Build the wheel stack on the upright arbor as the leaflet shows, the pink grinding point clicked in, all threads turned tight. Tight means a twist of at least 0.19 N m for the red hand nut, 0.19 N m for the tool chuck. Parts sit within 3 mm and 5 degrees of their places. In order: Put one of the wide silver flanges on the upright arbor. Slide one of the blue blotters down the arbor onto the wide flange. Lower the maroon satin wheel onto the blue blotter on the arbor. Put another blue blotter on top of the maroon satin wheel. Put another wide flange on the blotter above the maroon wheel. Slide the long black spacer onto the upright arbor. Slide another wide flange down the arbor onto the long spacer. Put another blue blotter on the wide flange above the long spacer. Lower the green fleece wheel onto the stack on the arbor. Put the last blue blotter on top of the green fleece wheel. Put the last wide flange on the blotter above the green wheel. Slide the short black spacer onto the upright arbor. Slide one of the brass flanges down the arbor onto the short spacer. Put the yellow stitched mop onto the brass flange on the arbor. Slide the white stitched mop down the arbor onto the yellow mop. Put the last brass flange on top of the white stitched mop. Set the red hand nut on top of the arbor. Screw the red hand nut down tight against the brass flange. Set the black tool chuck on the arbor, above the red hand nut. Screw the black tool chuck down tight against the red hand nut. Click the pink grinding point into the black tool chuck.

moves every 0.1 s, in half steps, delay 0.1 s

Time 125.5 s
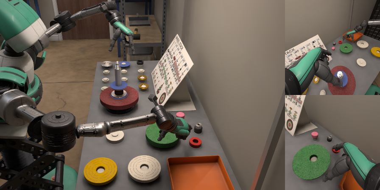C532 R530673458486594531591500541096t515488623i524605624m506606625r490540566l479539560e439618397 L476616539486590459404497526071t516512623i516396624m506457575r490460566l479461559e393602611

L549560434504472498500e542490467
L547570433504474498500e544494464
L547574433504474498500
L547572433505476497500
L547574433505476497500
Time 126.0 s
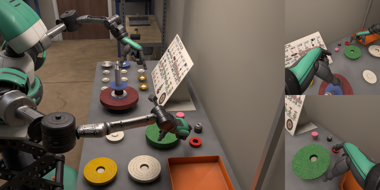C532 R530673458486594531591500541096t515488623i524605624m506606625r490540566l479539560e439618397 L491633521497592460400496500071t516512623i516396624m506457575r490460566l479461559e408599599

L547574433503476496500
L547574433503474496500
L547574433504474498500e552510422
L546574432504476498500e550514414
L546576432504474498500e546522406
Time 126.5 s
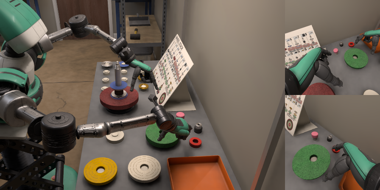C532 R530673458486594531591500541096t515488623i524605624m506606625r490540566l479539560e439618397 L503652504506593464402498478071t516512623i516396624m506457575r490460566l479461559e422602580

L545576434504472498500
L543570440504476498500
L536562448504482498500
L521552467
L509540486501496497500
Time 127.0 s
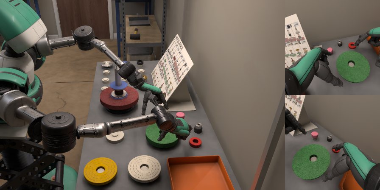C532 R530674458486594531591500541096t515488623i524605624m506606625r490540566l479539560e439618397 L515669489513594469408499460071t516512623i516396624m506457575r490460566l479461559e429611558

L502524499
L500510500
hold
hold
hold
